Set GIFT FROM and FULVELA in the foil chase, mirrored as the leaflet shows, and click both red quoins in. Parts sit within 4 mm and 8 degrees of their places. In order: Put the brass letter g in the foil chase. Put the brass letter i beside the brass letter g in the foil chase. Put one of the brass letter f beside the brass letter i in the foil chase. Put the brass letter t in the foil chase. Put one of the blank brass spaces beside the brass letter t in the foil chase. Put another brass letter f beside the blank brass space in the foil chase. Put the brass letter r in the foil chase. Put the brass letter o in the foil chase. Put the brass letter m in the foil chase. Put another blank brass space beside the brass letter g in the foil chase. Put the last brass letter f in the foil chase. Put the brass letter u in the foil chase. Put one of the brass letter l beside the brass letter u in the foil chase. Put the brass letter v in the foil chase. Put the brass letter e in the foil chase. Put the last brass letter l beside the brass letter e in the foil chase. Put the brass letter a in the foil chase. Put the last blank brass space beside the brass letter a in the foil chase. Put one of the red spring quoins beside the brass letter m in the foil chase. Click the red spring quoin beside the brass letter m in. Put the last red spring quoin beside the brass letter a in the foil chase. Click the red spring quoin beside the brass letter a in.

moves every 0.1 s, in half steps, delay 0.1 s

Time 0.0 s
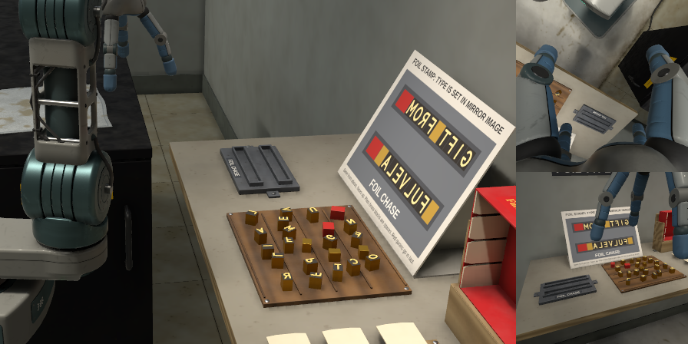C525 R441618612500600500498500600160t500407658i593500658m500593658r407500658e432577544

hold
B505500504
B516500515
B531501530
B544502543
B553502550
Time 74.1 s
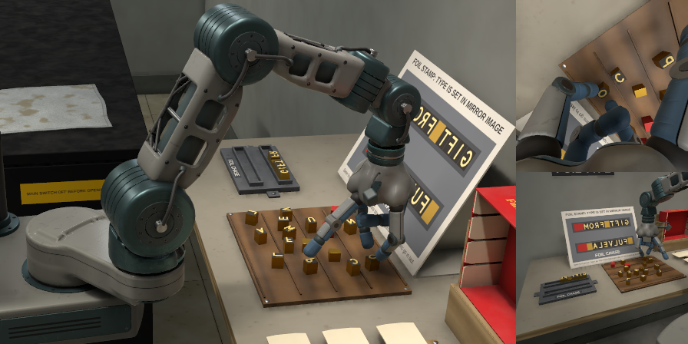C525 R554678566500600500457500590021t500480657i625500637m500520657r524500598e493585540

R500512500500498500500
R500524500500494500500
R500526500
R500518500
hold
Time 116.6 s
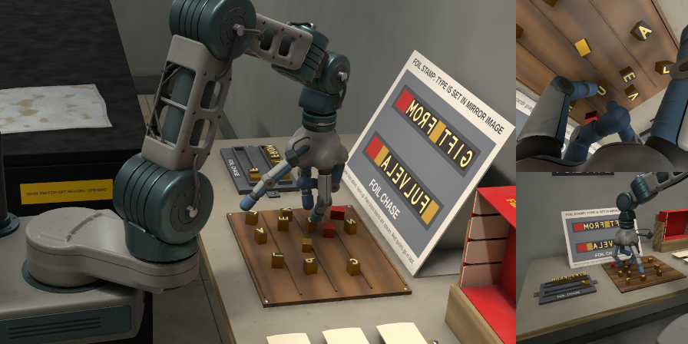C525 R530678598500600500475500597025t500478658i625500637m500522658r524500598e484581552

R500500500
hold
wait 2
R500512500
R500524500
R500526500
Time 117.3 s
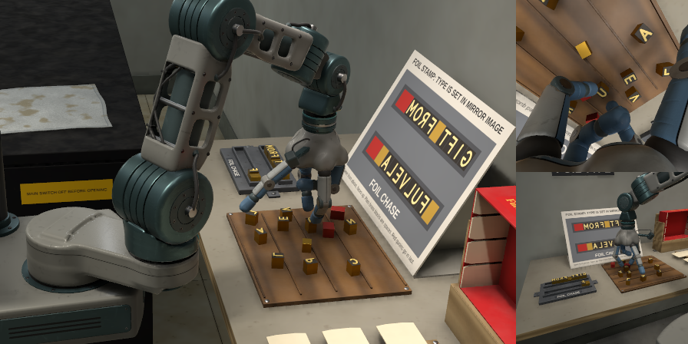C525 R529679598500600500475500597025t500478658i625500637m500522658r524500598e484581552

R500518500
hold
hold
hold
Rt500504500m500493500
hold
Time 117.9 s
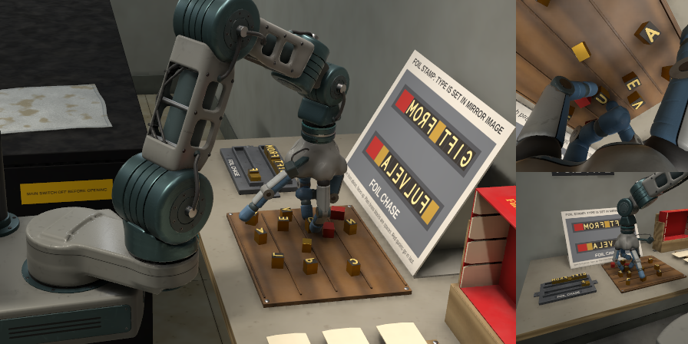C525 R529683598500600500475500597025t500478658i625500637m500522658r524500598e485582553

hold
Rt500502500
Rt500503499m500496499
Rt500504499m500495498
Rt500505498m500493497
Rt500505498m500492496
Rt500506497
Rm500491495
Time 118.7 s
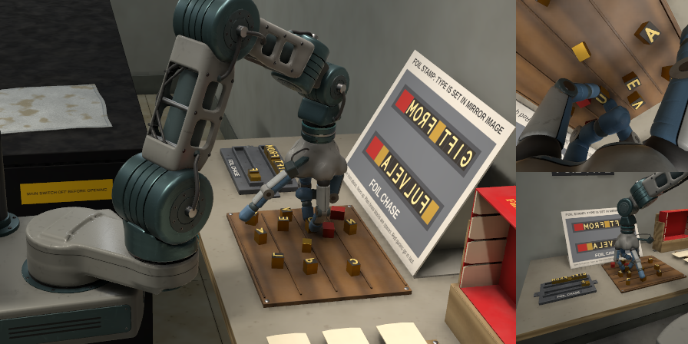C525 R530683598500600500475500597016t500482658i625500637m500517658r524500598e485582553

hold
hold
R500476500
R498454501500498500500
R491454516500486500500
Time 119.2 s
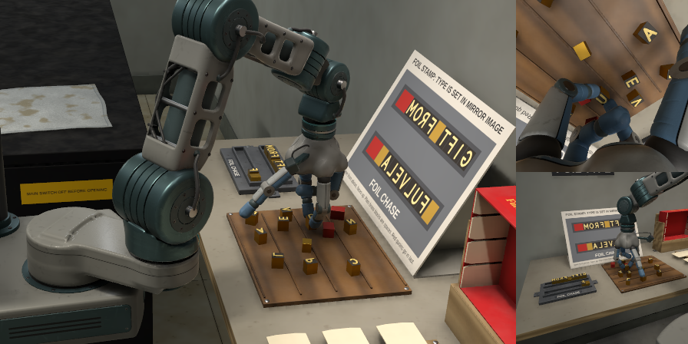C525 R530680598500600500475500597015t500482657i625500637m500517658r524500598e485581552

R480468538498468501500
R467484568498446501500
R454494591500426500500
R443500609500412500500
R438500620500402500500
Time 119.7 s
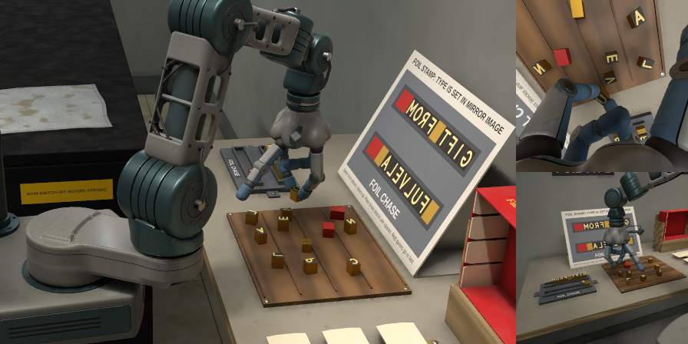C525 R522674614500600500435500576015t500482657i625500637m500517658r524500598e483581557

R438500623500400500500
R438500620502400499500
R445504608502410499500
R452506592502424499500
R467506564502446499500
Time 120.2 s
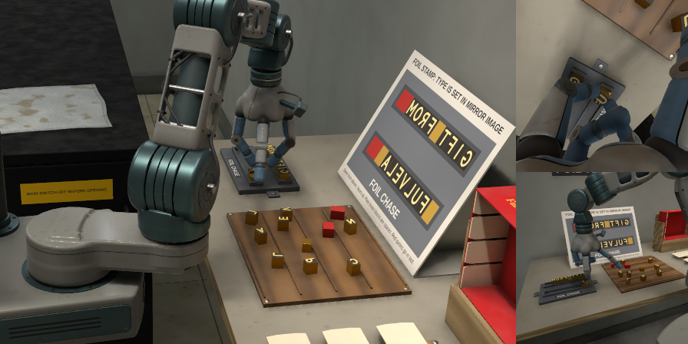C525 R506674644500600499400500499015t500482657i625500637m500517658r524500598e482585579

R480508538500468500500
R491516516501486502500
R497524506
R502516499502500499500
hold
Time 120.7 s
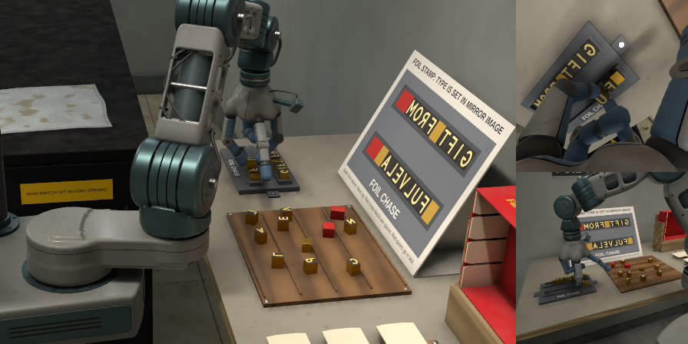C525 R502678652500600500403500477015t500482657i625500637m500517658r524500598e482588588

hold
R500500500
R500504500
R500506500
R500508500
R500510500
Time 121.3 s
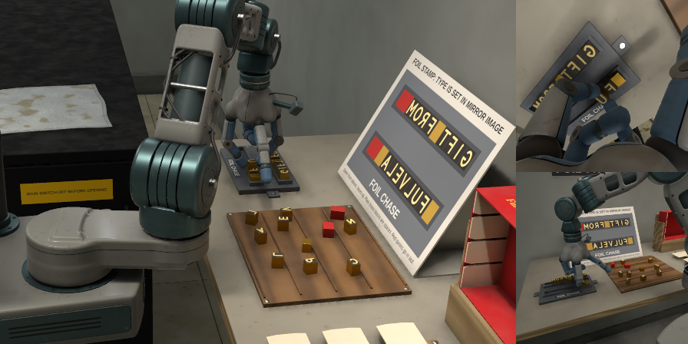C525 R502679652500600500403500477015t500482657i625500637m500517658r524500598e482588588

R501510497
R502508495
R502506495
R501502497
hold
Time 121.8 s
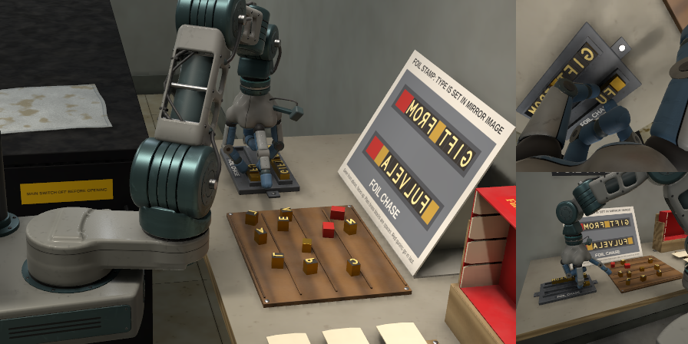C525 R502682651500600500403500477015t500482657i625500637m500517658r524500598e482588588

hold
Rt500493500m500507500
Rt500489499m500508499
Rt500487499m500508499
Rt500497500m500504500
Rt500504501m500500501
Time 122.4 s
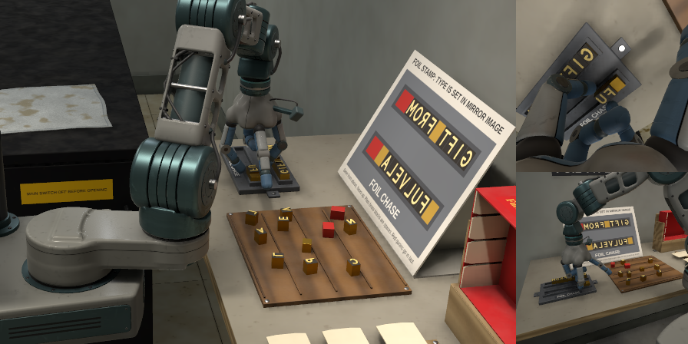C525 R502682651500600500403500477031t500472657i625500637m500523657r524500598e482588588

Rt500507501m500498501
hold
hold
Rm500499500
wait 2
R499482498
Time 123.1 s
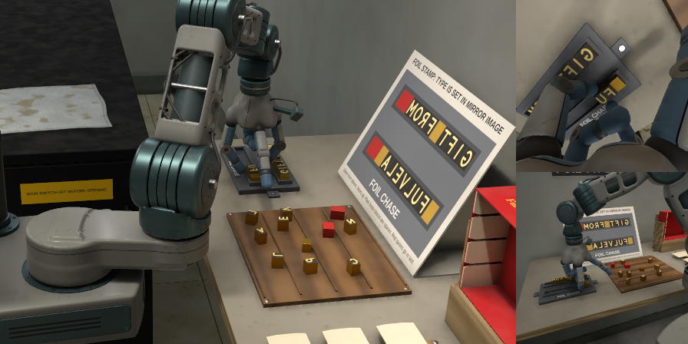C525 R502682651500600500403500477025t500478658i625500637m500522658r524500598e482588588

R500464496
R500464484500506500500
R501478465500512500500
R501490440498522501500
R500496418498530501500
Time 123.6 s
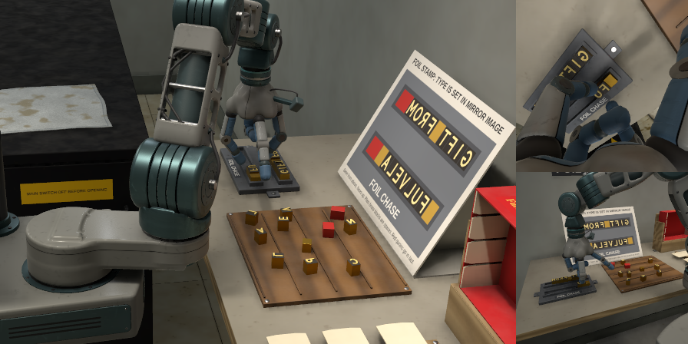C525 R502676648501600500402501481025t500478658i625500637m500522658r524500598e481586583

R502498403500534500500
R501500394500536500500
R501500390500538500500
R499500391499538503500
R499506402499536503500
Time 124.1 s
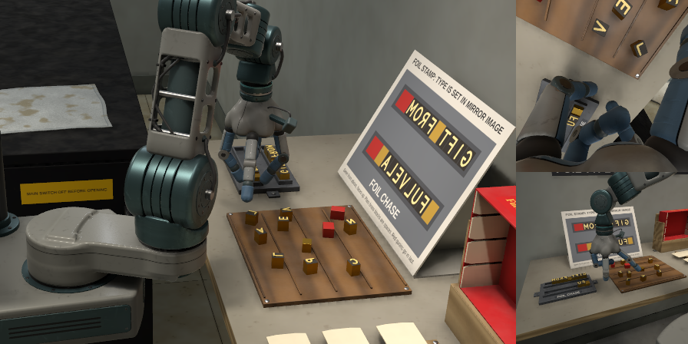C525 R503675622501600501401501513025t500478658i625500637m500522658r524500598e477580561

R500512418498530501500
R501514443498520501500
R501512465498512501500
R500508484
hold
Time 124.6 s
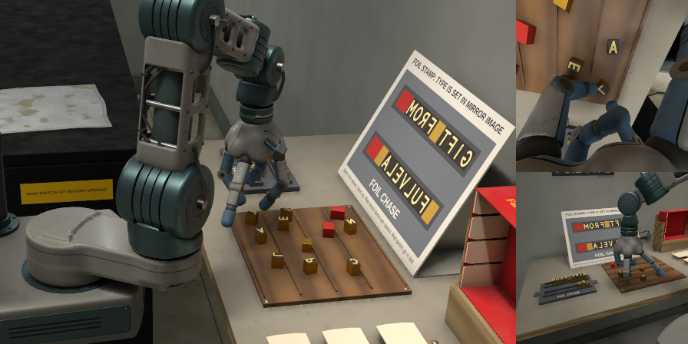C525 R502678603500600501407500536025t500478658i625500637m500522658r524500598e474578547

hold
hold
R502512499500502500500
R502524499
R500524500
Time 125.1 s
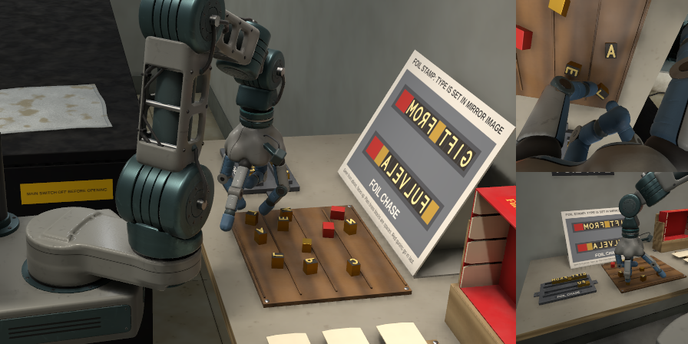C525 R502680602500600500407500537025t500478658i625500637m500522658r524500598e474578547

R500518500
hold
hold
hold
Rt500504500m500494500
hold
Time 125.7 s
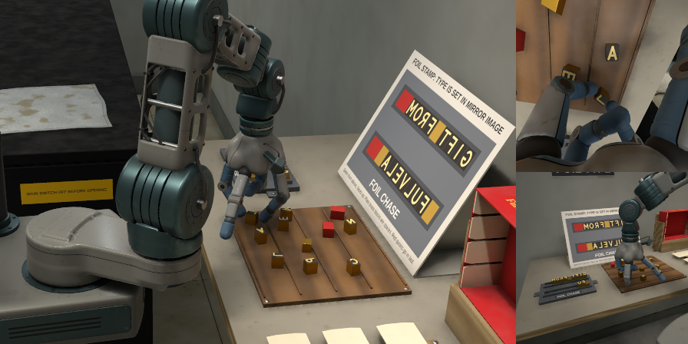C525 R503683603500600500407500537025t500478658i625500637m500522658r524500598e475578549

Rt500504500
hold
Rt500502500m500496499
Rt500503499m500494498
Rt500504499m500492498
Rt500504498m500491497
Rt500505497m500491496
Rm500491495
hold
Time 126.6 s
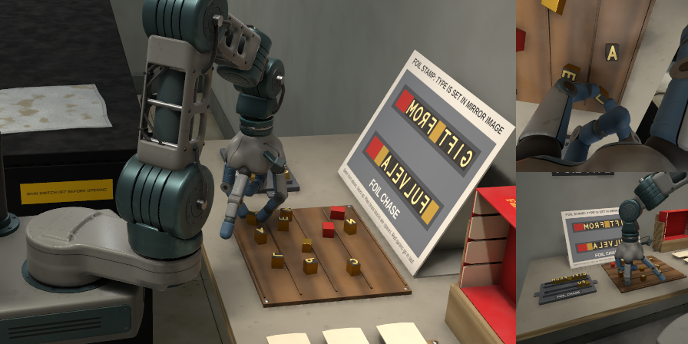C525 R503683603500600500407500537015t500481658i625500637m500516658r524500598e475578549

hold
R500476500
R499454503500502500500
R500454512500516500500
R500468525500536500500
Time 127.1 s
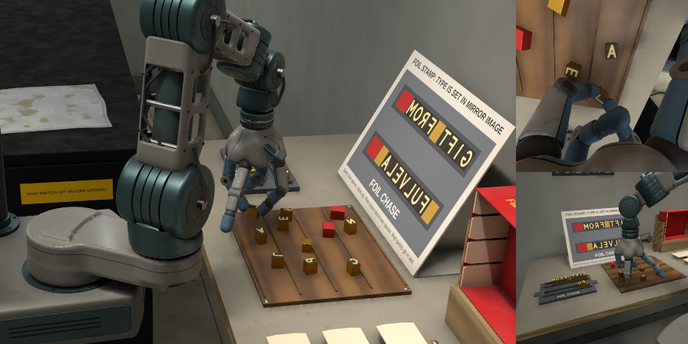C525 R503678603500600500407500537015t500481657i625500637m500516658r524500598e474578547

R500486546500560500500
R500496562500582500500e518512545
R499500573498598501500
R498500576500608500500
R498500583502612499500
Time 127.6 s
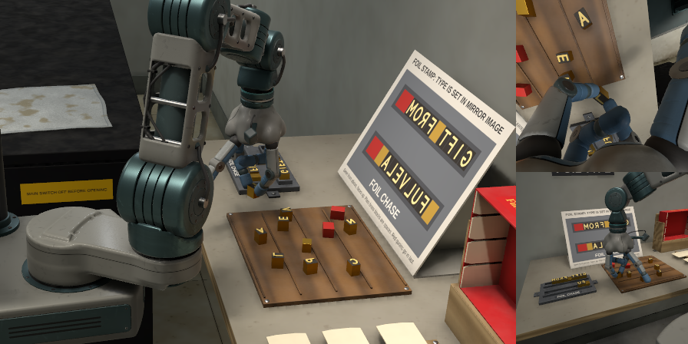C525 R503674613500600500437500578015t500481657i625500637m500516658r524500598e476579555

R499500585502614499500
R500500582501614502500
R500500582501614502500
R499502581502614499500
R498502579502612499500
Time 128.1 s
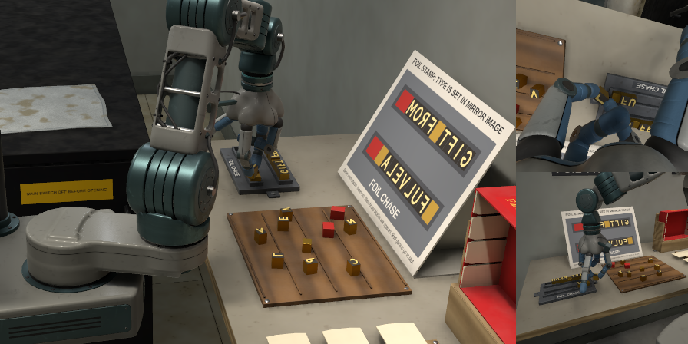C525 R502674637499600499544501590015t500481657i625500637m500516658r524500598e480583574

R498504572502600499500
R500506562502584499500
R500504541500560500500
R500506525500538500500
R500514512502518499500
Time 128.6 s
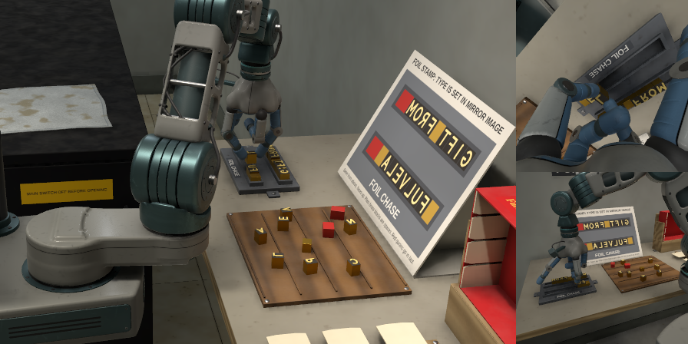C525 R502675655500600499596501528015t500481657i625500637m500516658r524500598e482587590

R500522504
R500518500
hold
hold
hold
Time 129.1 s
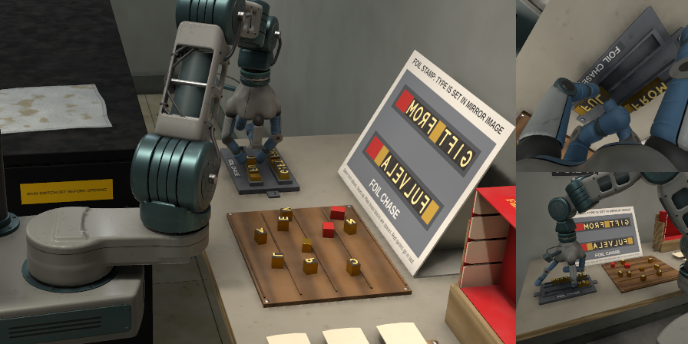C525 R502679656500600500598500520015t500481657i625500637m500516658r524500598e482588592

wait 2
R499502498
R499504498
R499508498
R500510500
R499510498
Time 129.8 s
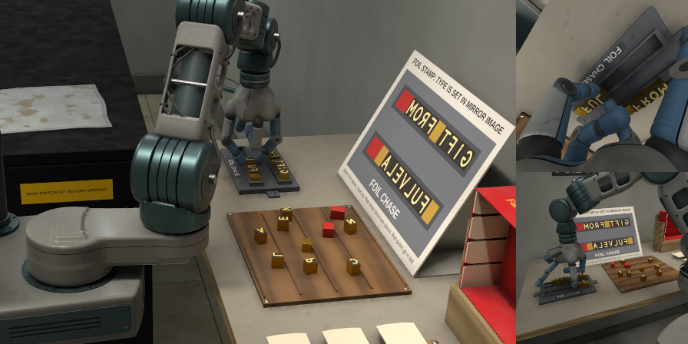C525 R502680656500600500598500521015t500481657i625500637m500516658r524500598e482588592

R501510497
R502506495
hold
R501500497
hold
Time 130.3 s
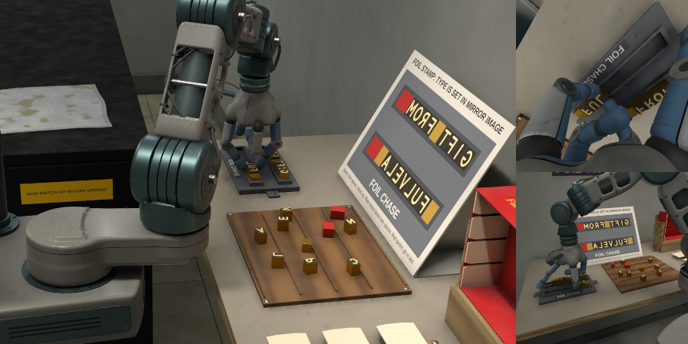C525 R502682655500600500598500521015t500481657i625500637m500516658r524500598e482589592

hold
Rt500495500m500505500
Rt500491500m500509500
Rt500488499m500508499
Rt500496500m500505500
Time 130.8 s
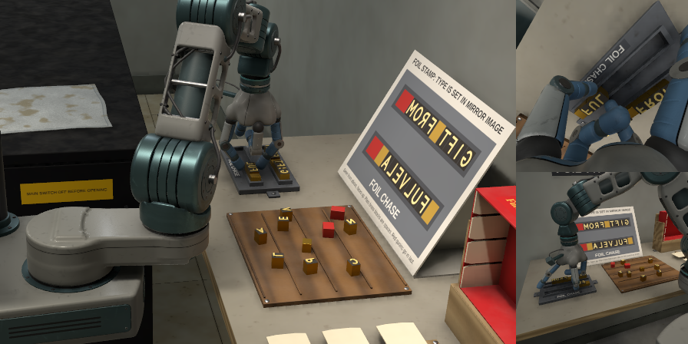C525 R502682655500600500598500521026t500475657i625500637m500521658r524500598e482589592

Rt500503500m500501500
Rt500506501m500499501
Rt500505500m500498500
hold
hold
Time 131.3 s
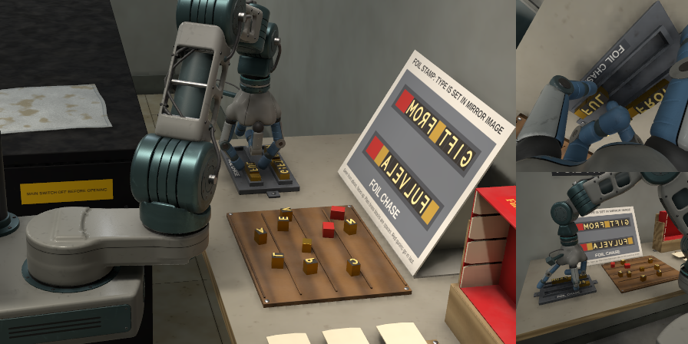C525 R502682655500600500598500521026t500477658i625500637m500523658r524500598e482589592

R500480500
R501464497
R505464484
R510478465
R520488441
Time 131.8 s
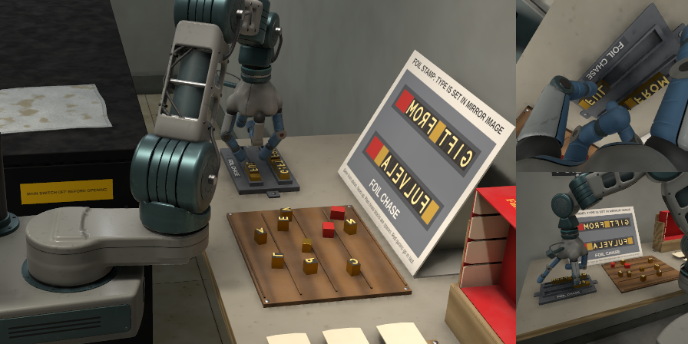C525 R503676653500600500598500521025t500477657i625500637m500522657r524500598e482587589

R528496418500498500500
R533500402
R537500393498498501500
R538498390498498501500
R537500393500498500500
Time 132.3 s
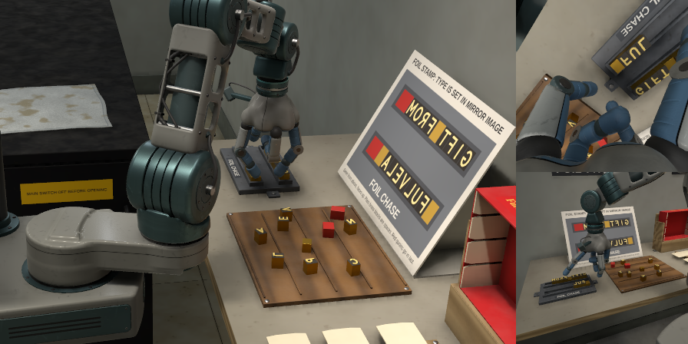C525 R511675629500600500598500522025t500477657i625500636m500522657r524500598e482582572

R534506404500498500500
R528512418498498501500e499500448
R519514444
R512512464
R506508485
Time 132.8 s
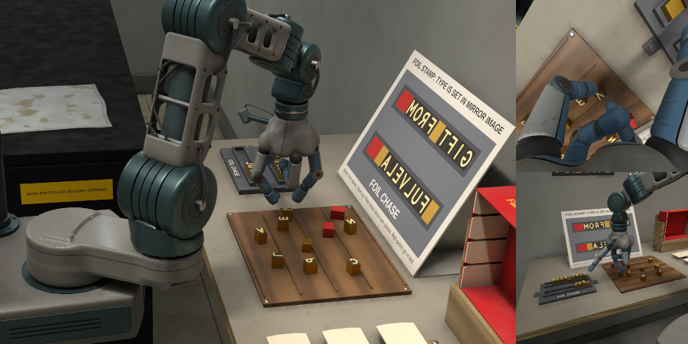C525 R518677608500600500597500524025t500477657i625500636m500522657r524500598e481580556

hold
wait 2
R500498500
hold
R500506500
R500520500500502500500
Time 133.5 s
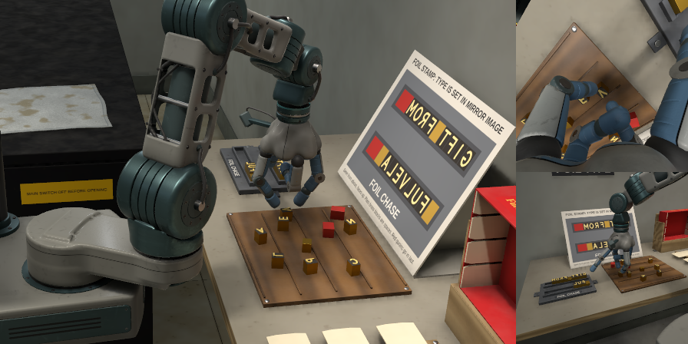C525 R518678607500600500597500524025t500477657i625500636m500522657r524500598e481580555

R500526500500504500500
R500520500
R500512500
hold
hold
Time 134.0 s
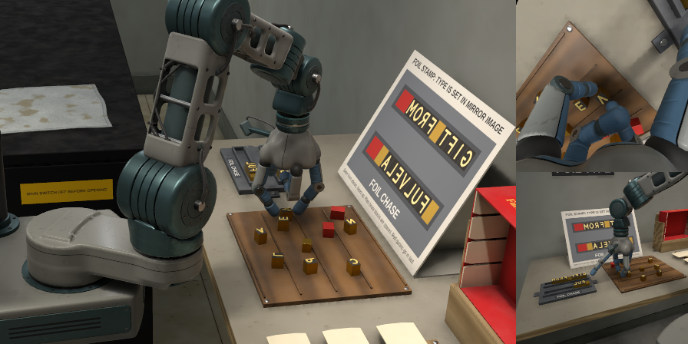C525 R518683607500600500598500522025t500477657i625500636m500522657r524500598e482581557

R499500498
hold
Rt500505500m500494500
hold
hold
